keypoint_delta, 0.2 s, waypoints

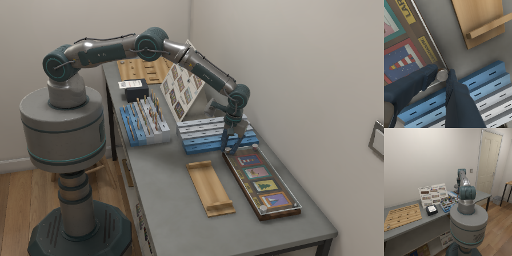R 163 929 1374, -13 99 7, -89 -15 44, 24. Base. Camera 974, 2 52 85, 100 -3 0

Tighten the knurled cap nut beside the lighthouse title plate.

R498502499484496517540504511 B500501500
